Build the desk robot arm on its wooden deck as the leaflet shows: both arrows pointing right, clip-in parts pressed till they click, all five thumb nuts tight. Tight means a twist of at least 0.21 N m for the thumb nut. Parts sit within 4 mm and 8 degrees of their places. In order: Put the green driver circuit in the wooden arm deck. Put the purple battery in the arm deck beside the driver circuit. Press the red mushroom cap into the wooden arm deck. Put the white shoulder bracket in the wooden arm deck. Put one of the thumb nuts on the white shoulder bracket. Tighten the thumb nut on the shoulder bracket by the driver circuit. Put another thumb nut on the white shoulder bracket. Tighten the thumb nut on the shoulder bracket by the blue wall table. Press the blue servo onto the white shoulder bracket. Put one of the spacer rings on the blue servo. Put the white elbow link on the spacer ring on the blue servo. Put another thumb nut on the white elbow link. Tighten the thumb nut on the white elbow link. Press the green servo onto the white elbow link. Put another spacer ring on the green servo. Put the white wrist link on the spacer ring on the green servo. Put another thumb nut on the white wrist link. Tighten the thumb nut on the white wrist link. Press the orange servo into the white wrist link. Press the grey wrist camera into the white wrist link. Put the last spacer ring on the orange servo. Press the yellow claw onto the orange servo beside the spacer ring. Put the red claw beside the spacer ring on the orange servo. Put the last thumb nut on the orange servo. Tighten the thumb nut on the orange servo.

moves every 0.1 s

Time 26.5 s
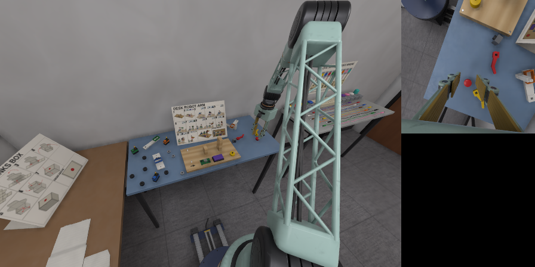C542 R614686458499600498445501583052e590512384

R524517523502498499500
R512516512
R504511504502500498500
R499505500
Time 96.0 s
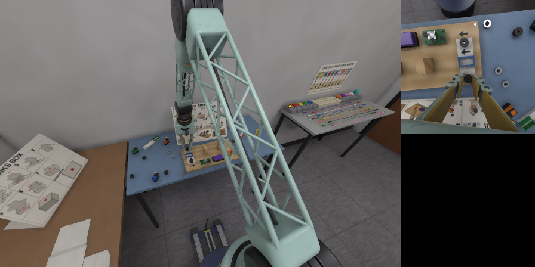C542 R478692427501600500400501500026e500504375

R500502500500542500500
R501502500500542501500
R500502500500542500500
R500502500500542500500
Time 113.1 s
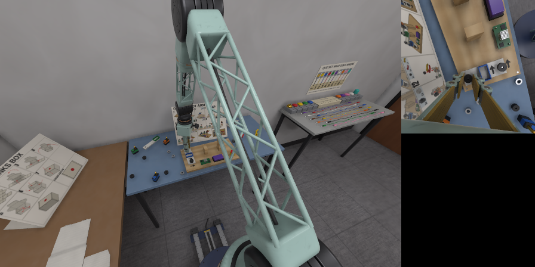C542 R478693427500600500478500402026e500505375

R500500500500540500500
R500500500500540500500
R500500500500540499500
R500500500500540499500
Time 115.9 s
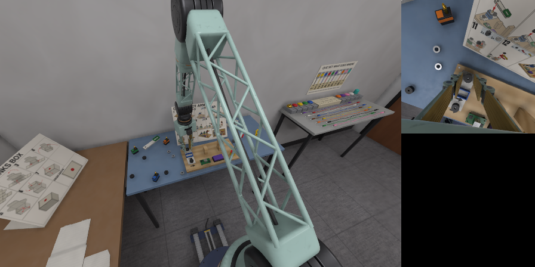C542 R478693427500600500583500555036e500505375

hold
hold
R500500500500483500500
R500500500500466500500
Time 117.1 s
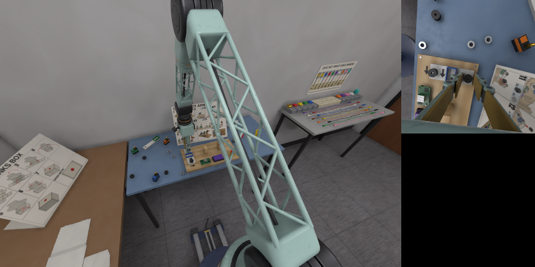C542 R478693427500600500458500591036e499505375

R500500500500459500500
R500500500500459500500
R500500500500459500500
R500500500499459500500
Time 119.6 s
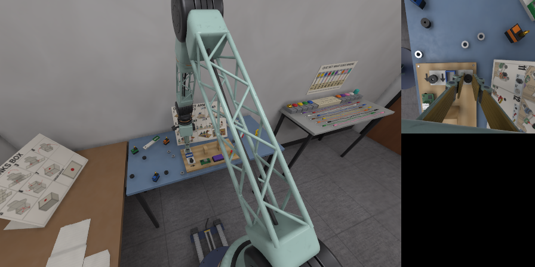C542 R478693427500600500489500599026e500505375

R500500500500528500500
R500500500500527500500
R500499500500527500500
R500499500500527500500
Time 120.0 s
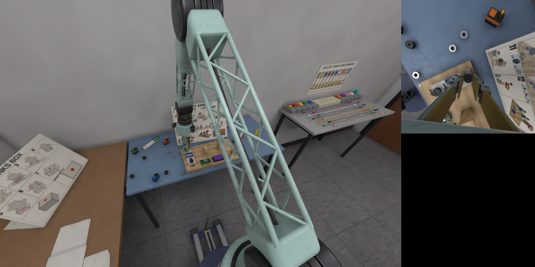C542 R478693427500600500528500596026e500505375

R500499500500519500500
hold
hold
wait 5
R500499500500501500510
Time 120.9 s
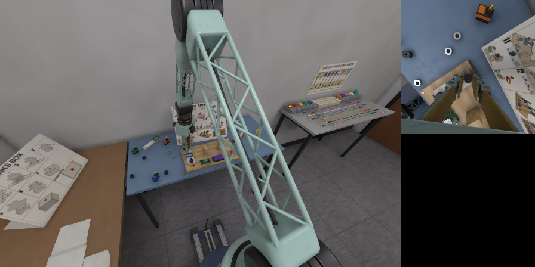C542 R478693427500600500538500592026e500505375

R500499500500501500509
hold
hold
hold
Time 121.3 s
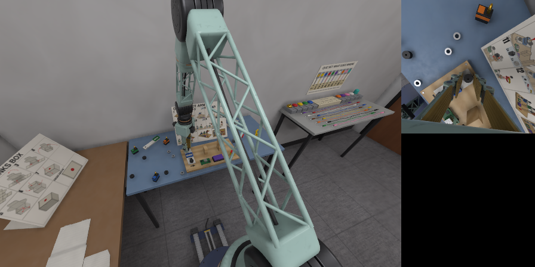C542 R478693427500600500539500592035e500504375

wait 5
R500501500
hold
R500501500
hold
hold
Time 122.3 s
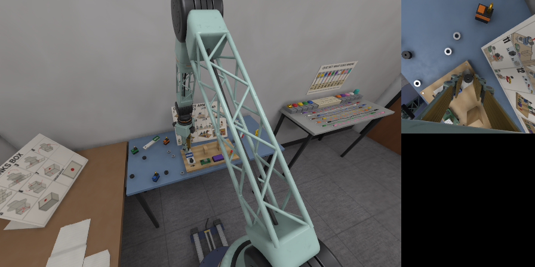C542 R478693427500600500539500592035e500505375

R500491499
R497482497500499500509
R488477486500492500500
R478479474500482500500
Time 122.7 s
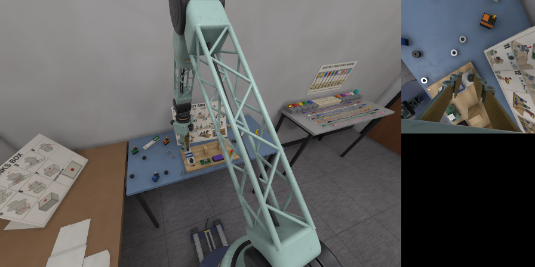C542 R475686423500600500532500595044e499500371

R470483464500473499500
R467487460499467499500
R466491459499464500500
R467492460499462500500
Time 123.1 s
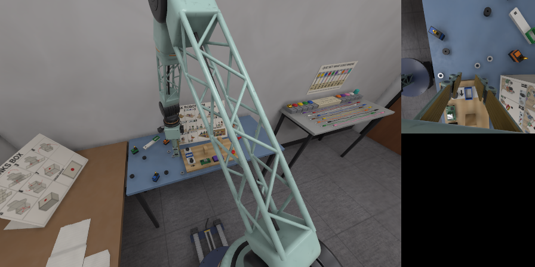C542 R461681406500600502483499598044e490492359

R467492461498461500500
R467493461498460500500
R468493460498460500500
R467493460498461501500
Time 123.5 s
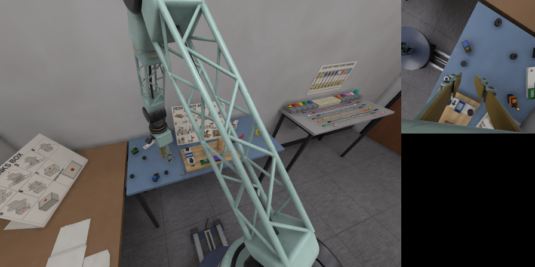C542 R447678389501600501431500572044e480488348

R465494459498463501500
R465496459498467501500
R470504464498474500500
R478511473498483500500
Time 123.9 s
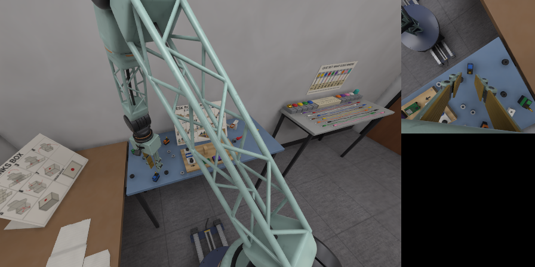C542 R434677373501600501406501535044e470486337

R488513486498492501500
R496510495
R500505500
R500502500499500501500
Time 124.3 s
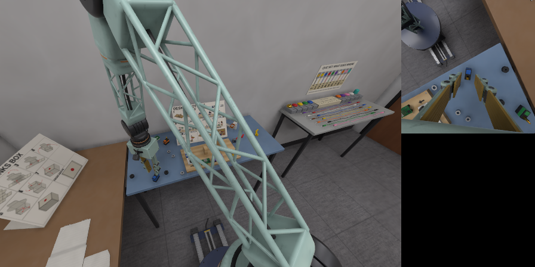C542 R432681371501600500405501531044e466489337

hold
hold
hold
R500505500
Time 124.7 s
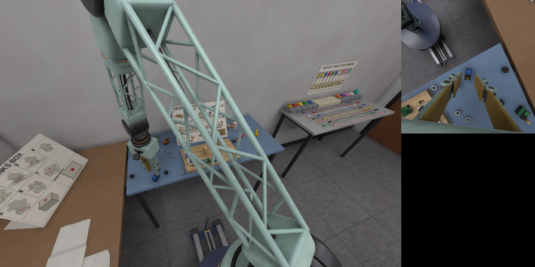C542 R432681371500600500405500531044e466489337

R500511500
R500519501
R501524501
R501526500
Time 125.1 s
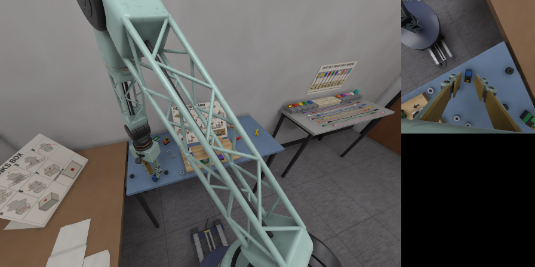C542 R433690371501600499405501531044e463494341

R500525500501499501500
R500518500
R500511500
R500504500
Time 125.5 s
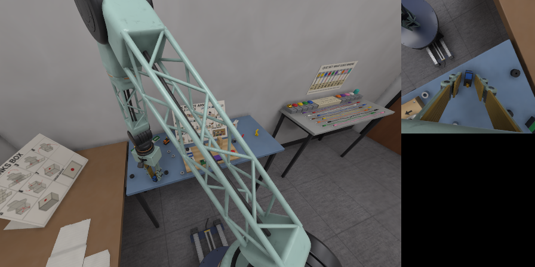C542 R433696371500600500405500530044e460500344

hold
hold
R500500500500500500460
R500500500500500500460
R500500500500500500460
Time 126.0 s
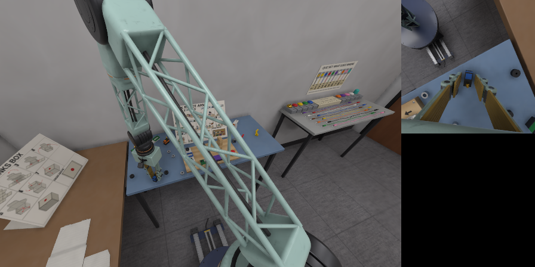C542 R433697371500600500405500530040e460500344

R500500500500500500460
hold
hold
hold
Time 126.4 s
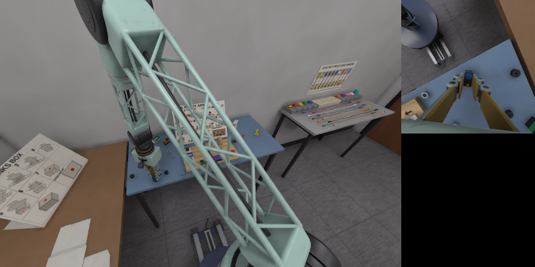C542 R433697371500600500405500530022e460500344

hold
R501492500500501500500
R504483503500502500500
R515478513500506500500
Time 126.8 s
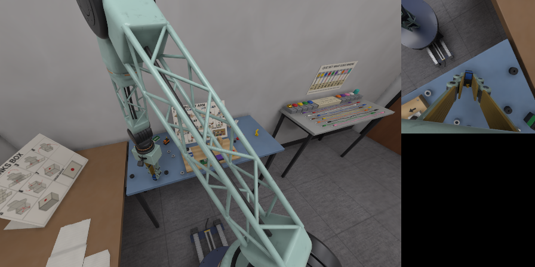C542 R434692372499600501405499532022e461497343

R528479524499512500500
R538484532499518500500
R543486536500522500500
R545490538500526499500
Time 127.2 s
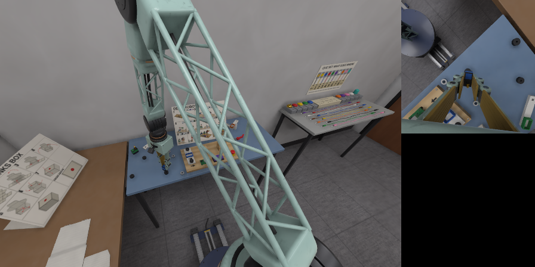C542 R450685386498600500418499557022e476492349

R546490538500528498500
R545491538501528498500
R545491537501527498500
R545492537501525498500
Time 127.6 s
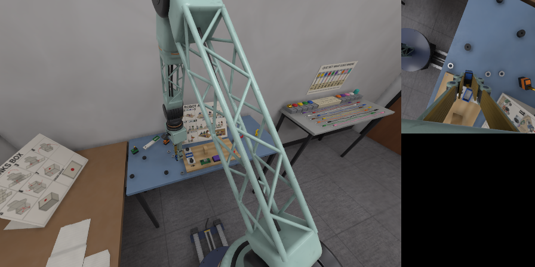C542 R469681402498600499448500585022e492490358

R543496536501522498500
R536504530501517498500
R526512522501511498500
R513513512
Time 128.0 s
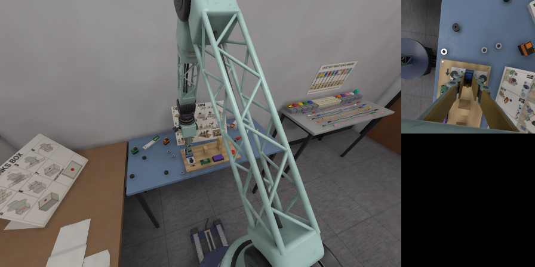C542 R483683414499600499468501595022e503492366

R504509504
R500504499502500499500
R500502499
hold
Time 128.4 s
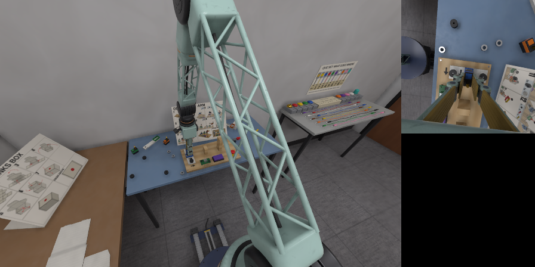C542 R483685414500600501468499595022e503494367

hold
R499501500
R499502500
R499503500
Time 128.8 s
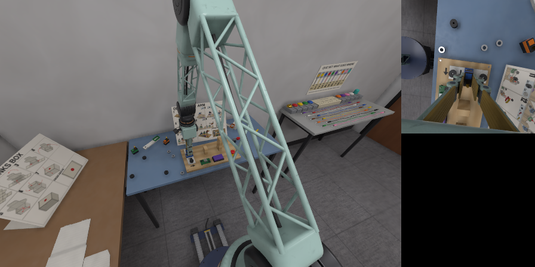C542 R483686414500600500468500595022e503494367

R500504500
R500505500
R500505500
R500504500
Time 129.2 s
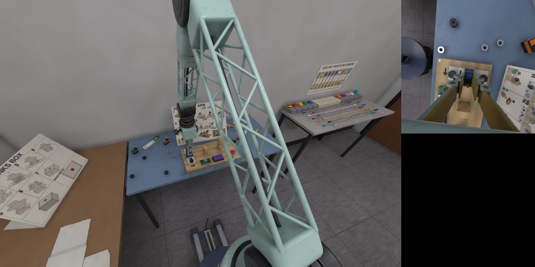C542 R483688414500600500468500595022e502496368

R500505500
R500505500
R500505500
R500505500
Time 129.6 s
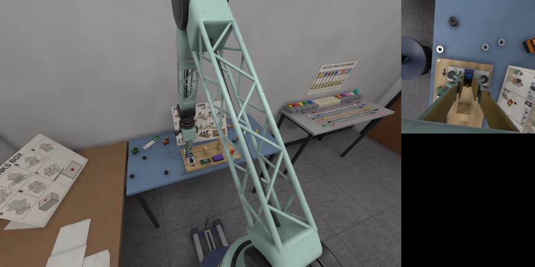C542 R483690414500600500468500595022e501497370

R500504500
R500505500
R500507500
R500509500
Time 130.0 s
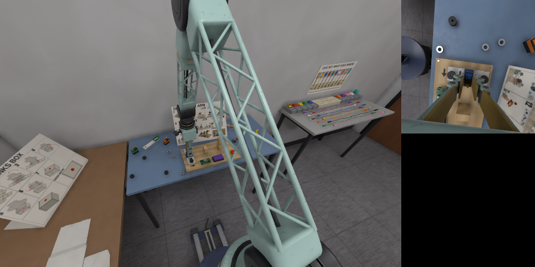C542 R483690414500600501468500595022e501498370

hold
hold
R500503500499500500500
R500498500
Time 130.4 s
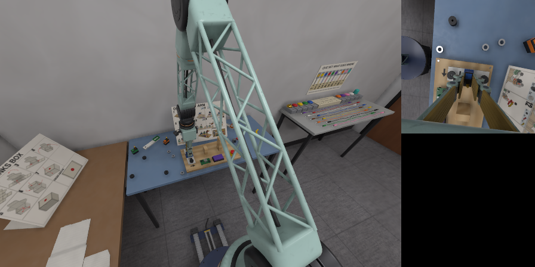C542 R483690414500600500468500595022e501498370

hold
R500497500
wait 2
R500499500499500500510
R500500500499500500509
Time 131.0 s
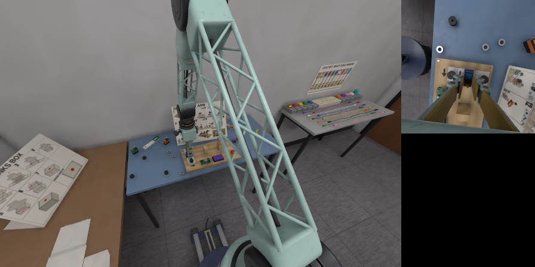C542 R483690414500600500468500595025e501498370

R500501500
R500501500
R500501500500500500500
hold
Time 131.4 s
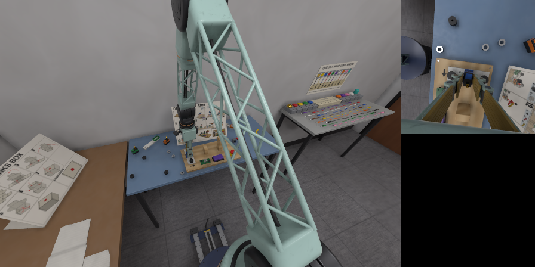C542 R483690414500600500468500595032e501498370

hold
hold
R500492500
R498484501500500500512
R489477503500498500500
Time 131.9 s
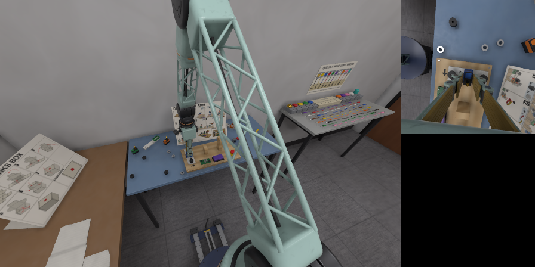C542 R482687414500600500468500595032e502495368

R476478507500497500500
R461485513500494500500
R451494517499492500500
R447503518499490500500
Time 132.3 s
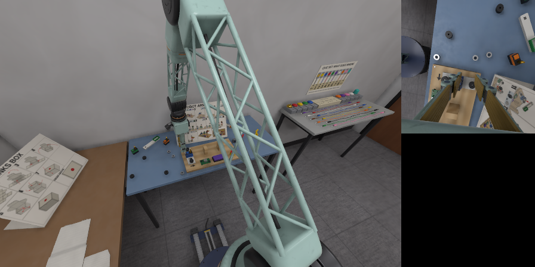C542 R468680419500600500461500592044e495495364

R447507518500489500500
R450515517501490501500
R455523515501491502500
R470528510501494502500
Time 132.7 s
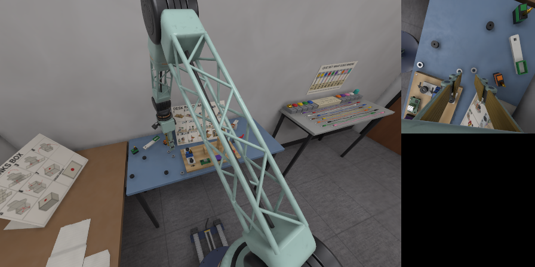C542 R447686426502600498448502585044e482506367

R485527505502496502500
R495520502
R499511500
R501504499
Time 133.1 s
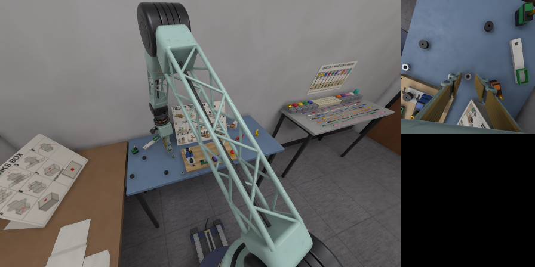C542 R443694427501600499445501583044e478513370

hold
hold
hold
R500503501
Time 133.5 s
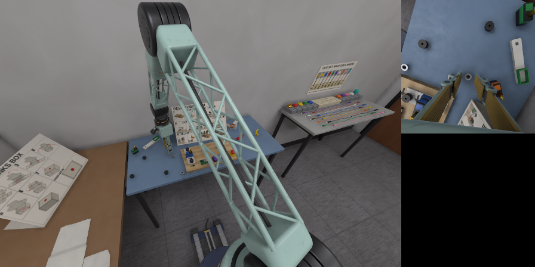C542 R443695427500600500445500583044e478513370

R500506501
R500510500
R500511500
R500509500
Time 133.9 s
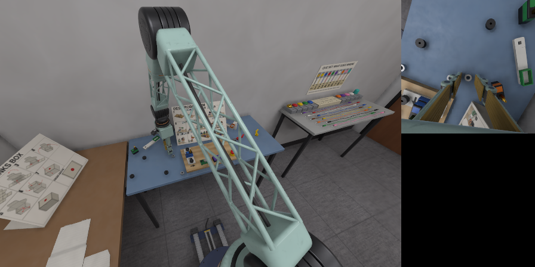C542 R443698427500600500445500583044e477515372

R500505501500500500500
R500502500
hold
R500500500500500500460
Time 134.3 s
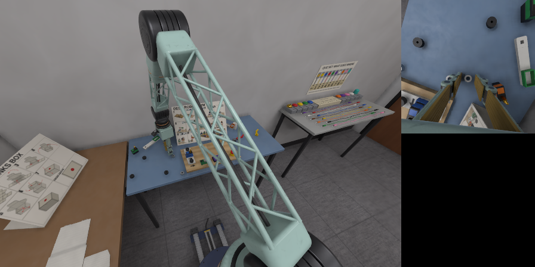C542 R443700427500600500445500583044e477516372

R500500500500500500460
R500500500500500500460
R500500500500500500460
R500500500500500500469
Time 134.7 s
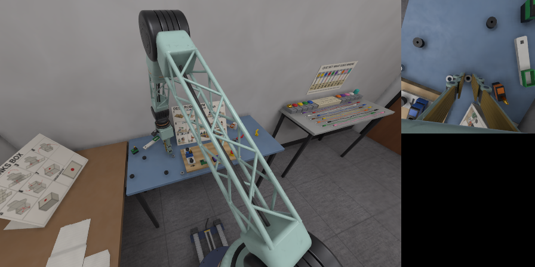C542 R443700427500600500445500583023e477516372

hold
R500500500
hold
hold
R501492500
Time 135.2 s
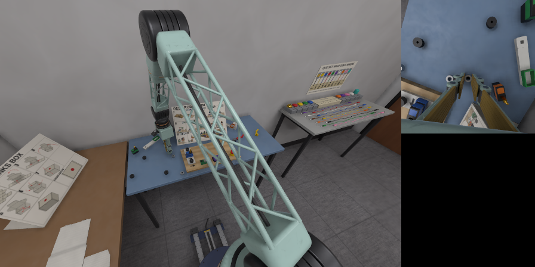C542 R443700427500600500445500583022e477516372

R503484499
R514475496500502500500
R526471493499504500500
R537469489499507500500
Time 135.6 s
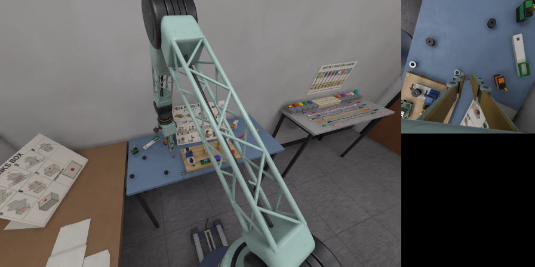C542 R450689425499600501448499585022e482508369

R543470486499509499500
R547472485498510499500
R548473486498510499500
R548475486498509498500
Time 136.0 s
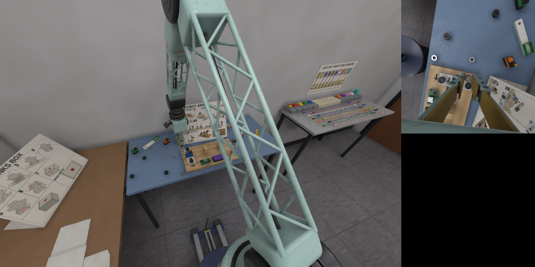C542 R470677419498600501461498592022e496493363

R546479486498508498500
R537490489498506498500
R526502492
R513509496499501498500
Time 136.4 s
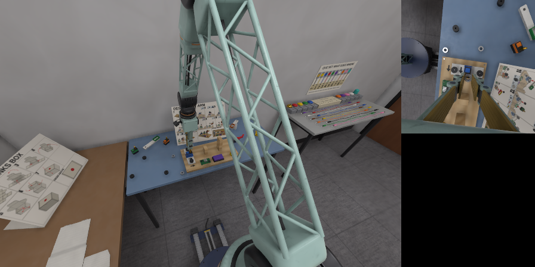C542 R485674415499600500468500595022e507486361

R505508499
R500504500
R499502500
hold
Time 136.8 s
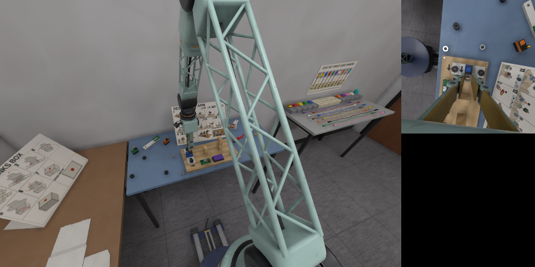C542 R485675415500600500468500595022e506488362

hold
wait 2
R501502499
R501503499
R501505499
